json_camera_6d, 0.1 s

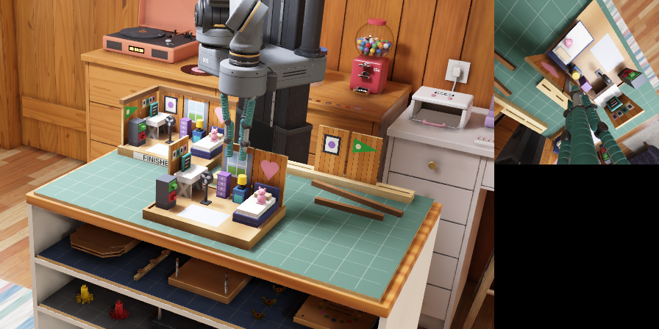R -20 -29 1484, -7 92 39, -44 32 -84, 21. Base. Camera 681, 7 -92 -38
{"arm": {"position": [-0.020, -0.029, 1.484], "rotation": [0.898, 0.228, -0.377, -0.435, 0.323, -0.840], "gripper": 0.021}, "base": [0.000, 0.000, 0.000]}

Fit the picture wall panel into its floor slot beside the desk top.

{"arm": {"position": [-0.019, -0.042, 1.478], "rotation": [0.897, 0.228, -0.378, -0.435, 0.323, -0.840], "gripper": 0.021}, "base": [0.000, 0.000, 0.000]}
